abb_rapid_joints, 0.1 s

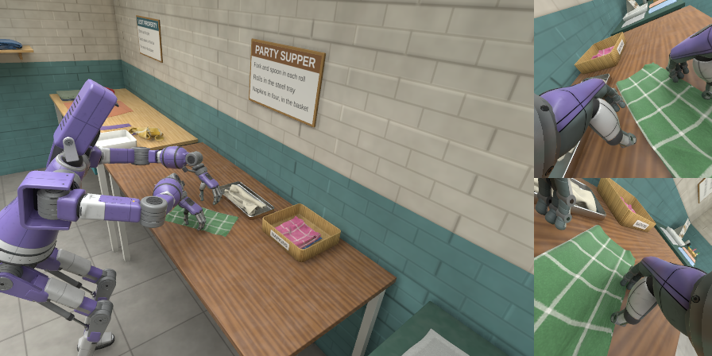R joints 112 11 -94 90 47 -104 112, 550 -11 16, -3 -8 -100, 81 -59 2, 57, tips 13 10 124, 21 83 125, 4 83 125, -12 84 122. L joints 98 38 -61 76 83 -61 -9, 638 131 49, -8 -14 -99, -76 64 -3, 58, tips 15 -11 125, 21 -83 126, 4 -83 125, -13 -84 122. Torso joints 341. Base. Camera 442 -1285 937, 29 84 -46, 95 -30 7
T_ROB_R: MoveAbsJ [112.0,10.9,-94.5,90.2,47.1,-104.0,112.4], vmax, fine, tool0;
T_ROB_R: g_MoveTo 57.5;
T_ROB_R: Set_thumb [13.3,10.5,124.1];
T_ROB_R: Set_index [21.3,82.8,125.3];
T_ROB_R: Set_middle [3.9,83.1,125.3];
T_ROB_R: Set_ring [-12.3,84.1,121.7];
T_ROB_L: MoveAbsJ [98.2,37.9,-61.5,75.7,82.9,-60.5,-8.5], vmax, fine, tool0;
T_ROB_L: g_MoveTo 57.5;
T_ROB_L: Set_thumb [14.9,-10.5,124.6];
T_ROB_L: Set_index [21.0,-82.9,125.6];
T_ROB_L: Set_middle [3.8,-83.2,125.3];
T_ROB_L: Set_ring [-12.7,-83.9,121.6];
Set_torso [341.1];
Set_base [0.0,0.0,0.0];

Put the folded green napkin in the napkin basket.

T_ROB_R: MoveAbsJ [111.9,10.1,-94.6,89.2,46.8,-103.8,112.3], vmax, fine, tool0;
T_ROB_R: g_MoveTo 58.5;
T_ROB_R: Set_thumb [15.9,9.5,125.1];
T_ROB_R: Set_index [21.3,83.0,125.3];
T_ROB_R: Set_middle [3.9,83.2,125.2];
T_ROB_R: Set_ring [-12.2,84.3,121.7];
T_ROB_L: MoveAbsJ [98.3,37.9,-61.5,75.6,82.9,-60.5,-8.6], vmax, fine, tool0;
T_ROB_L: Set_thumb [15.0,-11.0,124.6];
T_ROB_L: Set_index [20.9,-82.5,125.6];
T_ROB_L: Set_middle [3.8,-83.4,125.4];
T_ROB_L: Set_ring [-12.6,-84.3,121.5];
Set_base [0.0,-0.1,0.0];
